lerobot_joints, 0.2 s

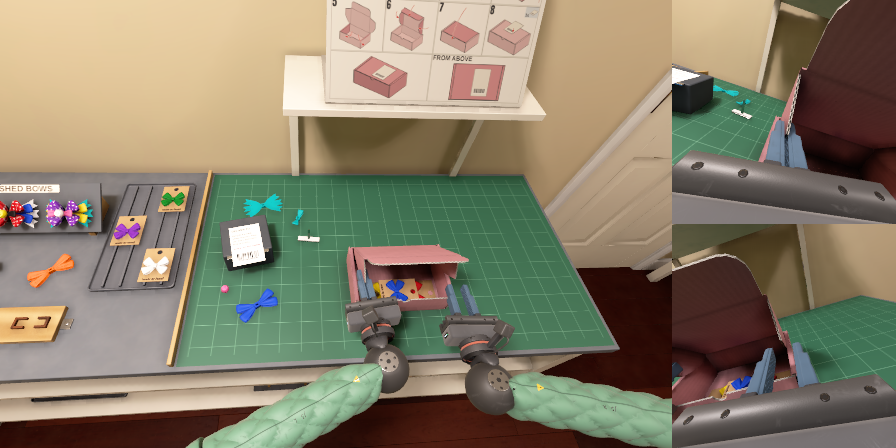R joints 20 44 -75 125 -54 -77 94, 566 -119 109, 99 -2 -13, -2 -100 -4, 25. L joints 12 34 -62 118 -60 -72 91, 612 94 102, 99 11 -6, 12 -99 8, 2. Torso joints 792. Base. Camera 249 224 796, 59 -9 -80, -5 -100 7
{"right_j1.pos": 19.9, "right_j2.pos": 44.1, "right_j3.pos": -75.3, "right_j4.pos": 125.5, "right_j5.pos": -53.8, "right_j6.pos": -76.8, "right_j7.pos": 93.9, "right_grip.pos": 23, "left_j1.pos": 11.5, "left_j2.pos": 34.1, "left_j3.pos": -61.9, "left_j4.pos": 118.4, "left_j5.pos": -60.0, "left_j6.pos": -72.3, "left_j7.pos": 90.8, "left_grip.pos": 2, "t1.pos": 792.4, "forward.pos": 0.0, "left.pos": 0.0, "turn_left.pos": 0.0}

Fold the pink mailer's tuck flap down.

{"right_j1.pos": 19.6, "right_j2.pos": 51.5, "right_j3.pos": -69.3, "right_j4.pos": 131.5, "right_j5.pos": -35.3, "right_j6.pos": -68.8, "right_j7.pos": 83.4, "right_grip.pos": 34, "left_j1.pos": 11.5, "left_j2.pos": 34.1, "left_j3.pos": -61.9, "left_j4.pos": 118.4, "left_j5.pos": -60.0, "left_j6.pos": -72.2, "left_j7.pos": 90.9, "left_grip.pos": 0, "t1.pos": 792.0, "forward.pos": 0.0, "left.pos": 0.0, "turn_left.pos": 0.0}
